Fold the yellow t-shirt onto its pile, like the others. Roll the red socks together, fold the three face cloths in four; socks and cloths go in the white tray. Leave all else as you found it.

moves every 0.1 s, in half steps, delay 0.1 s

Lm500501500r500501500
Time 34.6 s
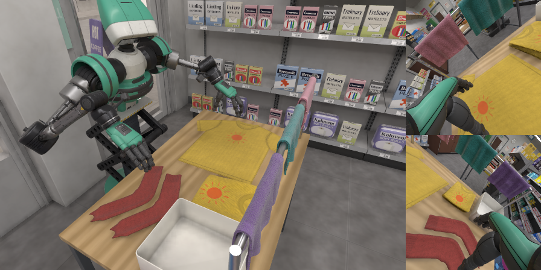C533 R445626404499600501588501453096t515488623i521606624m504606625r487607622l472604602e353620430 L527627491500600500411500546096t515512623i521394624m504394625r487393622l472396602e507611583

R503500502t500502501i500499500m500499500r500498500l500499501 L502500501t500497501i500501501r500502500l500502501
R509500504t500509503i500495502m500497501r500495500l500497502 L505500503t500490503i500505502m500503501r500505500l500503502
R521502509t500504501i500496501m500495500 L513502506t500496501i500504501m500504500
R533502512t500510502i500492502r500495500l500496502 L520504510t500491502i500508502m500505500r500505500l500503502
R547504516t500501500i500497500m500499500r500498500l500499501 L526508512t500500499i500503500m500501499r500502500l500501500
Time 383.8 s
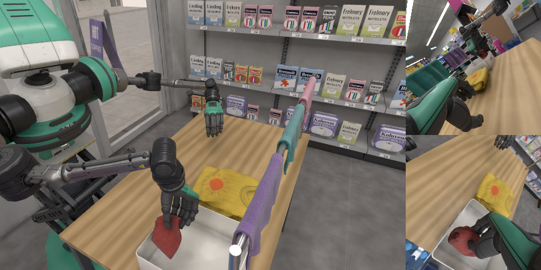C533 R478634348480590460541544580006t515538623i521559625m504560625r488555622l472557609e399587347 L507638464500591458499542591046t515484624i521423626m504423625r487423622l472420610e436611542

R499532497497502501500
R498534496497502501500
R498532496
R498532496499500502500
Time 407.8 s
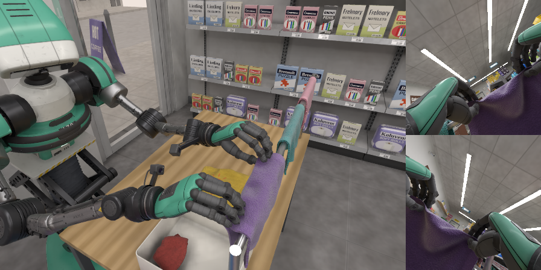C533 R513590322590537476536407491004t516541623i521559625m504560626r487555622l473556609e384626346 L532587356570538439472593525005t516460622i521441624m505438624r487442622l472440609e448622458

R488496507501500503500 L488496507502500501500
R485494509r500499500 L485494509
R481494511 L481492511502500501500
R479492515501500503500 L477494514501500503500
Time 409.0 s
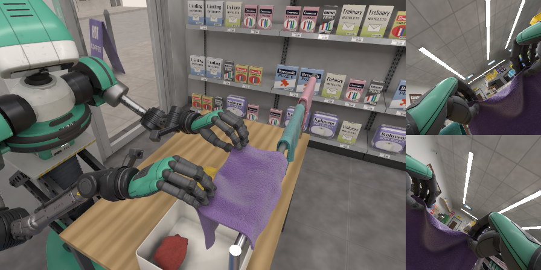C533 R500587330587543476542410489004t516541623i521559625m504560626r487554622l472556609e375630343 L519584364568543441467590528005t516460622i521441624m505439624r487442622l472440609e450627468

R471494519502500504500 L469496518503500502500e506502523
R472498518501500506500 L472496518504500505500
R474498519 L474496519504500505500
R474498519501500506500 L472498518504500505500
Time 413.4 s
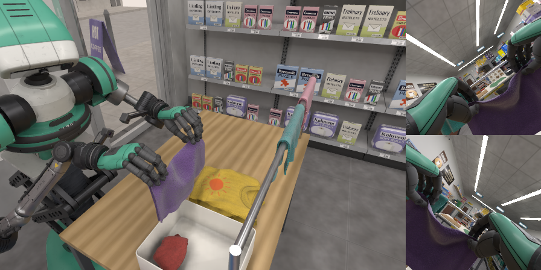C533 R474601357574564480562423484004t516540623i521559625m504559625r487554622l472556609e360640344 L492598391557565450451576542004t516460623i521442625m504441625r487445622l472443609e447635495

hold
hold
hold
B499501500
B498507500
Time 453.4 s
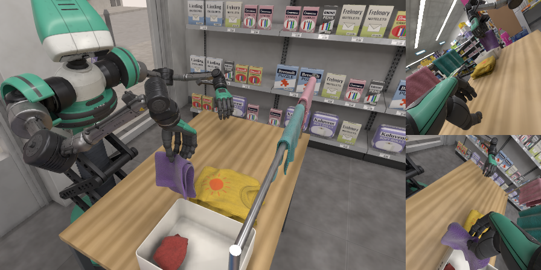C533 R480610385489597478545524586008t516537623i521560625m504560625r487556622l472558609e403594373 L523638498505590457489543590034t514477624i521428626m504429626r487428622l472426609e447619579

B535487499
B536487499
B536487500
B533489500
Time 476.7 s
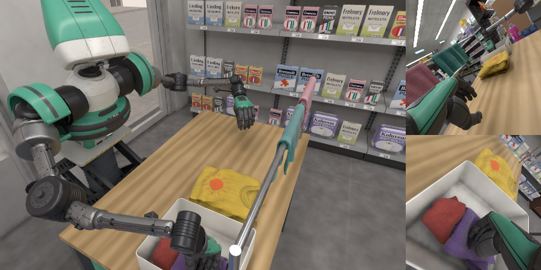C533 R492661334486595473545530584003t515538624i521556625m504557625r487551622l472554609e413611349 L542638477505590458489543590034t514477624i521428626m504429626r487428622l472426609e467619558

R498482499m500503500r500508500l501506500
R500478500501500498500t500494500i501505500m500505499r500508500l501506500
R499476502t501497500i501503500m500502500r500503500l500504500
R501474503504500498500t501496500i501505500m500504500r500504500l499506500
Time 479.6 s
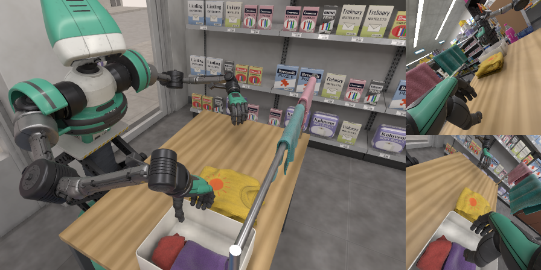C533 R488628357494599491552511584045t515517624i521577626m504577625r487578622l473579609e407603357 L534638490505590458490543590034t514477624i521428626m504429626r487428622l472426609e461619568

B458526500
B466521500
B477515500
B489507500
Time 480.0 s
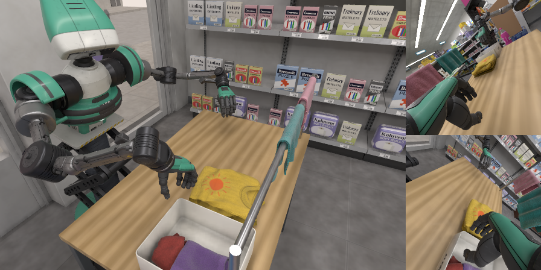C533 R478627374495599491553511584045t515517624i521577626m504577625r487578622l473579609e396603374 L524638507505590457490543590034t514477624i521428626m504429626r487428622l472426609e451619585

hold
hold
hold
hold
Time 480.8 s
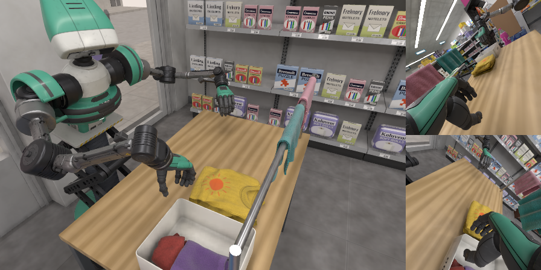C533 R477628375495599491553511584045t515517624i521577626m504577625r487578622l473579609e395603377 L524638508505590458490543590034t514477624i521428626m504429626r487428622l472426609e449619588

hold
hold
R502496501501502498500 L501496498t501501500i500499500m500499500l500499500
R503494499 L503494495498498499500t501502500r500499500l500498500
R504490500505506496500 L505490489496496500500m500499500
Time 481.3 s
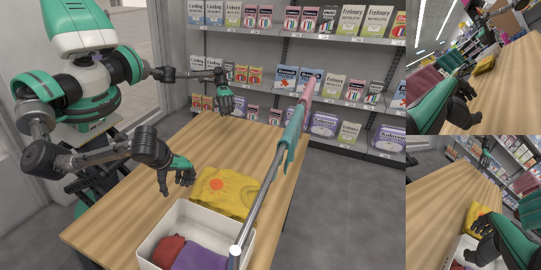C533 R478627375495600491553510584045t515517624i521577626m504577625r487578622l473579609e395603377 L524637507505590458489543590035t515478624i521428626m504428626r487428622l472426609e450619588

R508486503508508495500 L508486484494496498500i500499500m500499500r500499500
R512482503512512493500 L511480479491494499500t500501500
R515480503512514493500 L515476476489492498500i500499500m500499500r500499500l500499500
R517476504514516490500 L516472472489490498500
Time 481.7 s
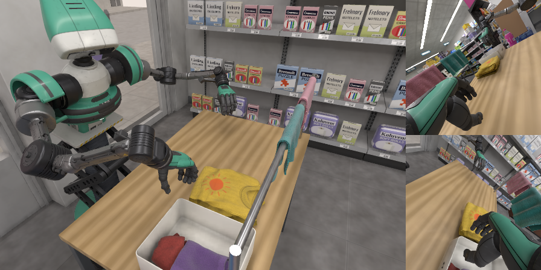C533 R480625375498600498559503581045t515517624i521577626m504577625r487578622l473579609e395603377 L526634504507588453486547587037t515479624i521427626m504427626r487427622l472424609e450620587

R518472505515516488500 L518470469488490497500t500501500i500499500m500499500r500499500
R518470505516518486500 L518468464488490497500
R521470504514520485500 L520466461486488496500t500501500i500499500m500499500r500499500l500499500
R523470505515522484500 L522462459484486495500t500501500
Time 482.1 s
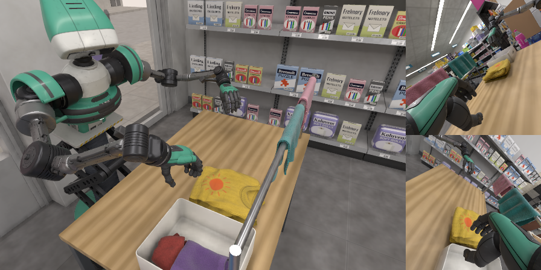C533 R484619376507600507568490573045t515517624i521577626m504577625r487578622l473579609e394604377 L530628497512584447482554582039t515480624i521426626m504426626r487426622l472424609e452622584

R525468506516522482500 L523462457483486496500t500501500i500499500m500499500r500499500
R525468506517524480500 L524462456484486495500t500501500
R526466507516524479500 L525462454484488495500t500501500i500499500m500499500r500499500l500499500
R526468507516524479500 L522462455484488495500t500501500
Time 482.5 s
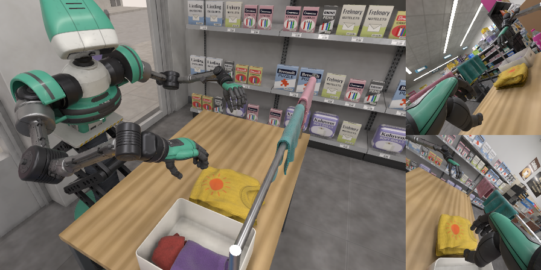C533 R490613378521596516577473559045t515517624i521577626m504577625r487578622l473579609e392607376 L535620488520577440476563574041t515481624i521425626m504425626r487425622l472423609e455624580

R526468507513522480500 L522462455485486493500t500502500m500499499r500499500l501498500
R526472507513522480500 L522464455485486493500e516502479
R526472507511522479500 L522466455485486493500i500499500m500498500r500499500l500499500
R526476507510522478500 L520468458485488493500
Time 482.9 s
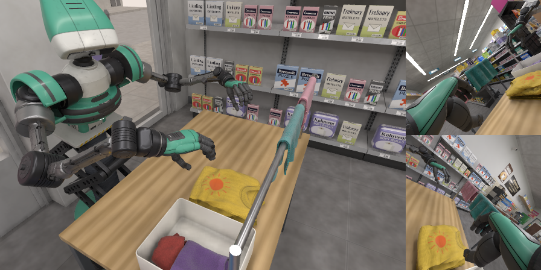C533 R496606379537591520580458543045t515517624i521577626m504577625r487578622l473579609e389611376 L540613478528570434472571564043t515483624i521424626m504424625r487424622l473421609e459625574

R526478507509520479500 L517470459487488494500
R528480508509520479500 L517472459490488493500
R528482508507520481500 L518472457490488493500
R532482509507520478500 L519472453488488492500
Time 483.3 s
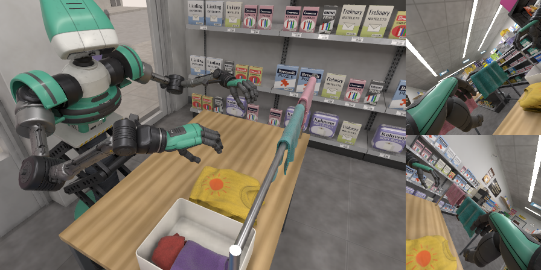C533 R502602381553583519578444528045t515517624i521577626m504577625r487578622l473579609e388615377 L544607469536563432471578556045t515483624i521424626m504423625r487423622l472421609e462626569

R538482508505522477500 L519472448487486491500
R541482510506522475500e504516512 L519470445487486491500
R541482510506524475500e507518514 L520470444488486492500
R544480509505524474500e514520519 L521470442488486492500
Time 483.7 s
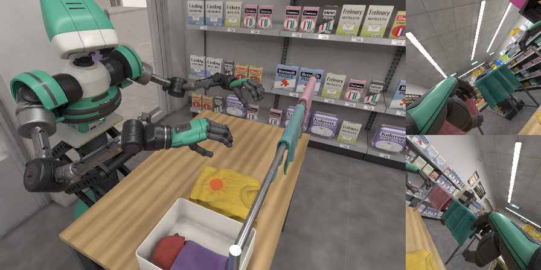C533 R510598382567573513571431514045t515517624i521577626m504577625r487578622l473579609e388619379 L548601459546555430470584546045t515483624i521424626m504423625r487423622l472421609e465627561

R546484510503524473500 L520472439489484491500
R548482510501524472500 L522470440488484490500
R547482509501524472500 L521470442489484491500
R546484510500524474500 L520472444489486491500
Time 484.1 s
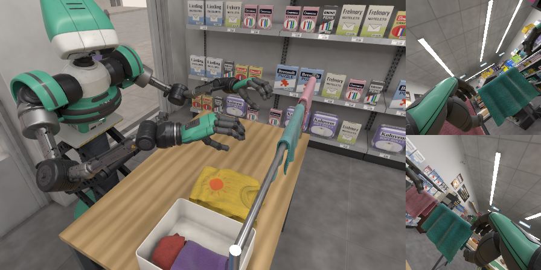C533 R520593384581559502559419501045t515517624i521577626m504577625r487578622l473579609e393623384 L553594447556546431471589536045t515483624i521424626m504423625r487423622l472421609e467631546

R544486509499522476500 L519474445489486491500
R542486508498522477500 L518474450491486492500
R541488507497520479500 L517478451493486493500
R536488507496518481500 L515478455494488491500
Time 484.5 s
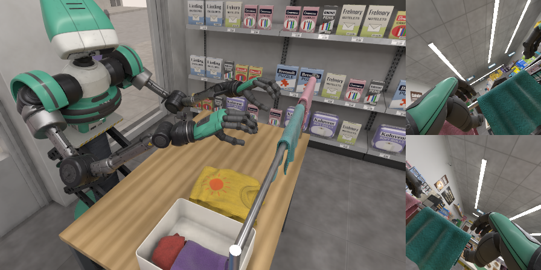C533 R530590385589545489544410494045t515517624i521577626m504577625r487578622l473579609e402629397 L557589436564539434473592527045t515483624i521424626m504423625r487423622l472421609e466633528

R532490506496518483500 L512482460494490491500
R528492504497516486500 L509482468494492494500
R525494506498512489500 L507488474496494495500
R517496504498508492500 L505490482498494496500
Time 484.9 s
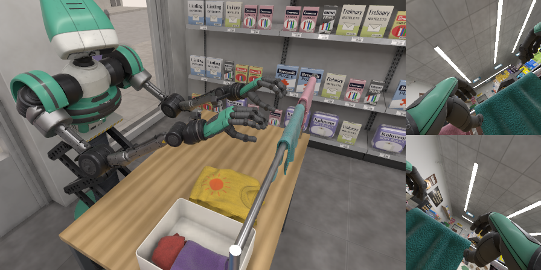C533 R536588385591534478533406492045t515517624i521577626m504577625r487578622l473579609e410631411 L560585428570533436476594522045t515483624i521424626m504423625r487423622l472421609e464631514

R509498504498504496500 L503494488
Re502498501 L502498494498498499500
R500496500498502499500
R500498500
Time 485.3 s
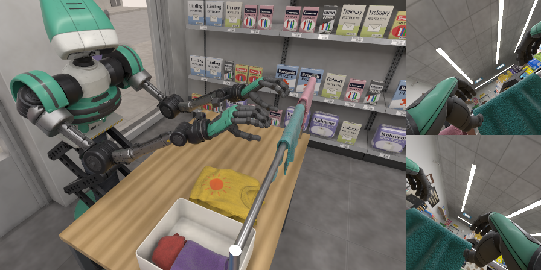C533 R538587386592532476531405492045t515517624i521577626m504577625r487578622l473579609e412630415 L561584426572531438477595520045t515483624i521424626m504423625r487423622l472421609e463630510

L499498502
R499500502
R500500500i500499500m500499500 Lm500501500
R503500499 L501500498
R506500499501500498500r500499500l500499500 L505502496
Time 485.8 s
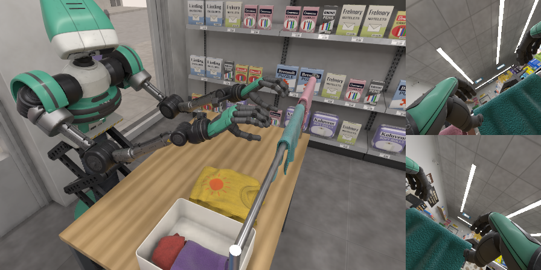C533 R538587386592531475530405492045t515517624i521577626m504577625r487578622l473579609e413630416 L561584426572531438477595520045t515483624i521424626m504423625r487423622l472421609e463630510

R511502498499500497500t500501500e503490492 L510504492
R515504495499500497500 L514504490t500499500l500501500
R518506495499500497500 L515504488
R522508495499500497500i500499500m500499500 L516508486i500501500m500501500r500501500
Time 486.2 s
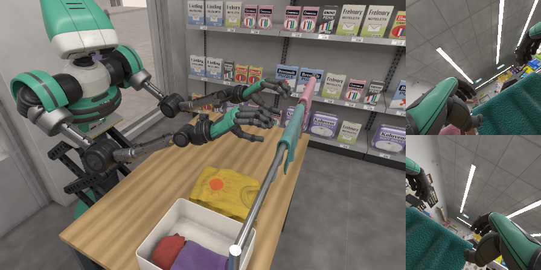C533 R541588385592530475529405492044t515517624i521576626m504576625r487577622l473579609e413629415 L562585424572531438477595520044t515483624i521424626m504424625r487423622l472421609e464628509

R524508496499500497500 L517508485
R525506495498500496500t500501500r500499500l500499500 L520508484
R525508495 L520508484
R522506495500500496500 L517508485t500499500l500501500
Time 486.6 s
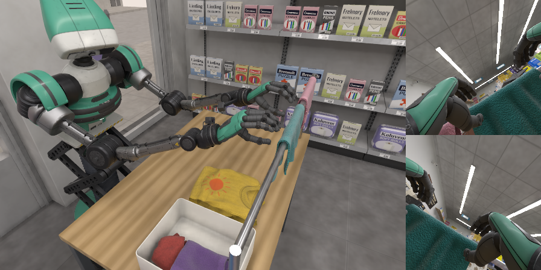C533 R545590384593528475527404493043t515518624i521576626m504575625r487577622l473578609e416625416 L566586421572531438477595520043t515482624i521424626m504425625r487424622l472422609e466624508

R522506495500500496500 L516506486
R519508496t500502500i500498500m500499500r500499500 L516506486i500501500m500501500r500501500
R517504496499500497500t500506499i499496499m500498499 L515504488
R513504499t500502500i500499500m500499500l500499500 L510504492t500499500
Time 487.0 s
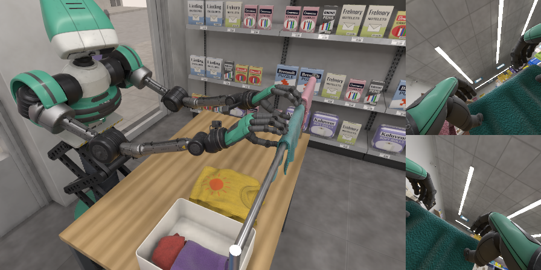C533 R550591383593525475524403493041t515519624i521575626m504575625r487576622l473578609e420619416 L570588418572531438477595520042t515482624i521425626m504425625r487424622l472423609e469619507

R508502498t500499500 L508502495
R506500499498500499500
hold
hold
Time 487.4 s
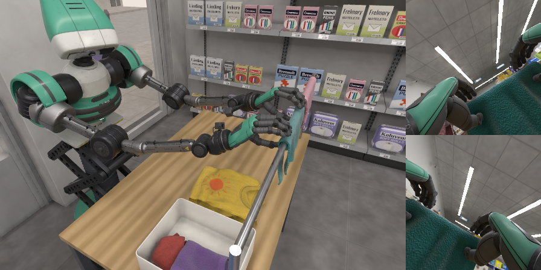C533 R552592383594524475524403493039t515520624i521574625m504574625r487575622l473577609e421616416 L572589417572531438477595520040t515481624i521425626m504426625r487425622l472423609e470615506

hold
hold
hold
hold
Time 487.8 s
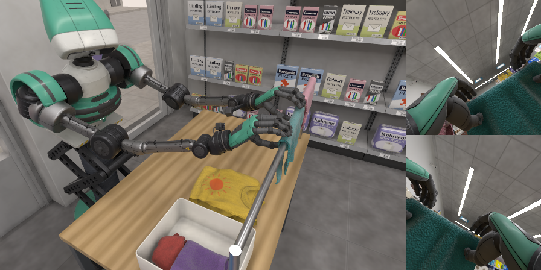C533 R552592383594524475523403494039t515519624i521574625m504574625r487575622l473577609e422615416 L572589417572531438477595520040t515481624i521425626m504426625r487425622l472423609e470616506

hold
hold
hold
hold
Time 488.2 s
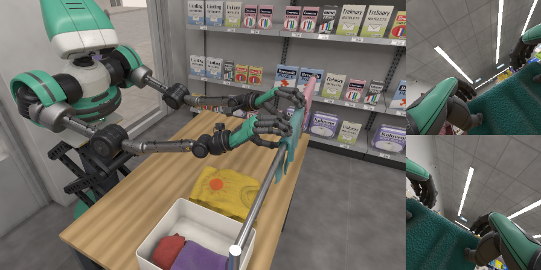C533 R552592383594524475523403494039t515519624i521574625m504574625r487575622l473577609e422615416 L572589417572531438477595520040t515481624i521425626m504426625r487425622l472423609e470616506

hold
hold
hold
hold
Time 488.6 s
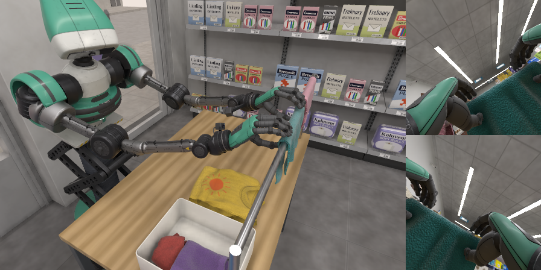C533 R552592383594524475523403494039t515519624i521574625m504574625r487575622l473577609e422615416 L572589417572531438477595520040t515481624i521425626m504426625r487425622l472423609e470616506

hold
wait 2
Rt500501500i500499500m500498500r500498500l499498500 Lt500498500i500502500m500502500r500502500l500502500
Rt500504500i500497500m500499500r500493500l499494500 Lt500496500i500504500m500501500r500507500l500507500
Rt500501500m500498500r500498500l500499500 Lt500498500m500502500r500503500l500501500
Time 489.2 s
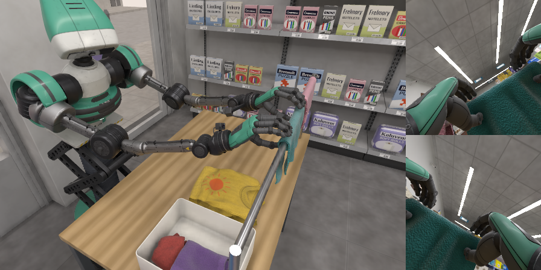C533 R552592383594524475523403494038t515520624i521573625m504573625r487574622l473576609e421615416 L572589417572531438477595520039t515480624i521426626m504426625r487426622l472424609e470616506

Rt500502500r500495500l500495500e497502493 Lt500498500r500505500l500505500
Rt500506499i500497499m500498499r500496500l500496500 Lt500494499i500504499m500503500r500505500l500505500
Rt500500501i500499500m501500500r500499500l500498500 Lt500499500i500500499m500502500r500499500l501500500
Rt500504500i500497500m500499500r500497500l500497500 Li500499500m500501500
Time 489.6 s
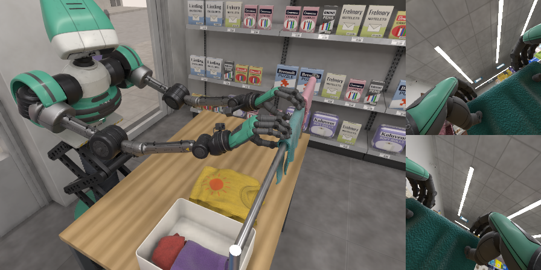C533 R552592383594524475523403494031t515524624i521570625m504572625r487568622l472570609e421616416 L572589417572531438477595520031t515476624i521431625m504429625r487433622l472430609e470616506

R499498502t501507499i500495499m500498500l500497500 Li500499500r500498500l500499500
Rt501511498i499493499m500496500r500496500l500496500 Lt500496500i500503500m500501500r500505500l500505500
Ri499494499m500496500r500497500l500497500 Lt500492498i500505499m500502499
Rt500506499i500496500m500496500r500497500l500497500 Lt500498500i500501500m500502500r500501500l500501500
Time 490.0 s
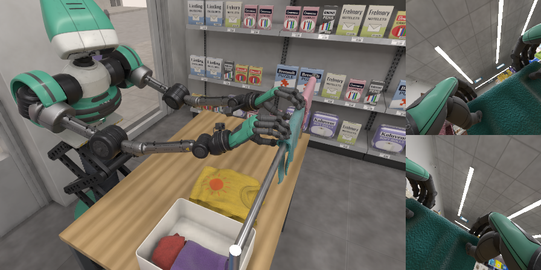C533 R552592383594524475523403494020t516531623i521564624m504569625r487565622l472567609e421616416 L572589417572531438477595520029t515475624i521431625m504430625r487432622l472430610e470616506

Ri500496500m500497500r500496500l500497500 L498498499t500499500r500502500l500502500
Rt500503500i500497500l500497500 Lt500497500i500502500m500501500
Rt500501500m500498500r500496499l500497500 Lt501490498i500505499m500502499l500503500
Rr501495499l500497500 Li500506499m500503499r500502500
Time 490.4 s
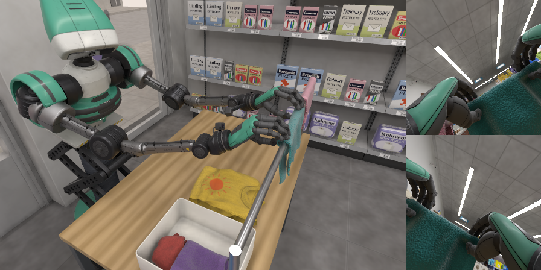C533 R552592383594524475523403494018t516531624i521563625m504566625r487564622l473564609e421616416 L572589417572531438477595520024t515471624i521433625m504432625r487435622l472433610e470616506

Rt500501500i500498500 Lt500492498r500502500l500502500
Rt499500500i500499500r501498499l500501500e497498493 Li500504499m500502500r500503499
Rt499499500i500501500m500501500r500502499l500505500 Lm500502500l500502500
Rm500499500 Lt500493498
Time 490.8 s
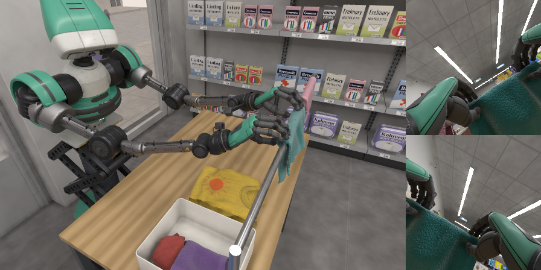C533 R552592383594524475523403494018t515530624i521563625m504565625r488563622l473562610e421616415 L571589417572531438477595520018t516467623i521435625m504434624r487436622l472435610e470616506

Rt500499501i500501500r500502499 Li500504499m500502500
Rt500502500i500499500m500497500r500499500l500499500
Rt500503500i500498500m500499500r500495500l500495500 Lr501503500
Rt501508498i500495499m500498499r500494500 Ll500501500
